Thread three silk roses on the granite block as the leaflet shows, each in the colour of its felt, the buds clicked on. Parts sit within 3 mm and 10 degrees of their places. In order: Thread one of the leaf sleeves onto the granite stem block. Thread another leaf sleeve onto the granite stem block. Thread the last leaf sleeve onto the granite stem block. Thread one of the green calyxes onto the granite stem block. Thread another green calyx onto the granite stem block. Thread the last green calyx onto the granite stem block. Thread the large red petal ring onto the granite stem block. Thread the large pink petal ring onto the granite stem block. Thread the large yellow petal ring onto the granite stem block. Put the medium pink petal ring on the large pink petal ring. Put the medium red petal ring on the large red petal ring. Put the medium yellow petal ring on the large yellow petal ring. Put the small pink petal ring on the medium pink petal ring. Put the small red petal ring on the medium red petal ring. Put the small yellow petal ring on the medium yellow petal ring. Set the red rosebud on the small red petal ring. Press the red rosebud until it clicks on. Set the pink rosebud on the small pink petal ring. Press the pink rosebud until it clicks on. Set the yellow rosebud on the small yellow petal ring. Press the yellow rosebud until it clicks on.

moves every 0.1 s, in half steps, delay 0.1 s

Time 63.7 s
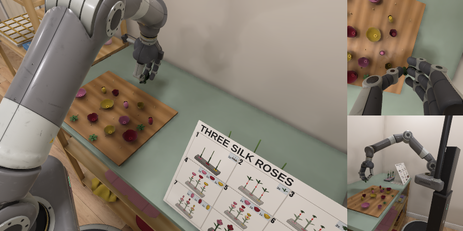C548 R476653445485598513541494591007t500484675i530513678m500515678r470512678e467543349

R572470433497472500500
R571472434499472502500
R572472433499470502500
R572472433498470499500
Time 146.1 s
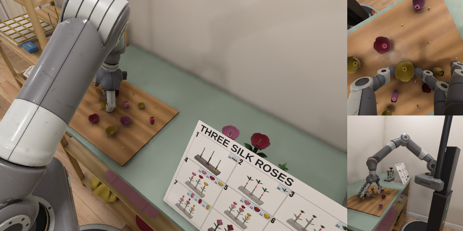C548 R436679431480598494467499594049t500462675i530614666m500534677r470615665e466552358

R526456493500502500500i500492505r500492505
R553446487500504500500i500493504r500492505
R574448481502506501500i500492504r500492505
R581454474500506500500i500493504r500492505
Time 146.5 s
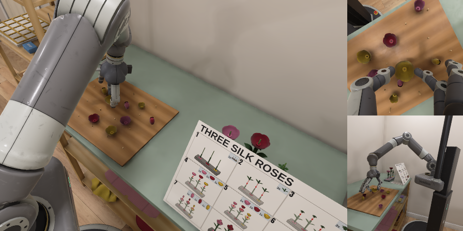C548 R444669429480598495468498595048t500462675i530605671m500534677r470605671e467546352

R586458472499506502500i500493503r500494503
R587460471499506502500i500494503
R588462469500506500500t500509499m500488498
R587464468498508499500i500497501r500498501
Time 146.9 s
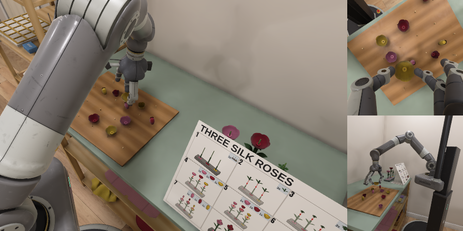C548 R464659423479598497473498596048t500462675i530597675m500533677r470598675e473541342

R585466464498508499500
R586466462500506500500
R586468462499506502500
R587468461497506500500e521498465
